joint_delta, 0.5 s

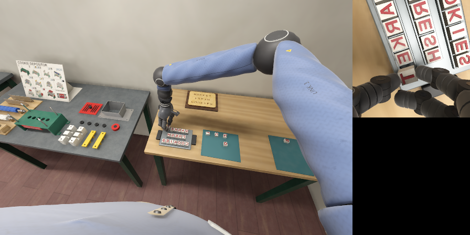R joints 92 -9 -115 86 -66 8 17, 623 270 55, -8 -2 -100, -98 20 7, 6, tips 0 -26 177, 15 15 178, -15 -11 160. Torso joints 866. Base. Camera 131 26 797, 60 22 -77, 34 -94 0

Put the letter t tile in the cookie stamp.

R491502497496507495495494t500502499i500497499m500500500 B500500500
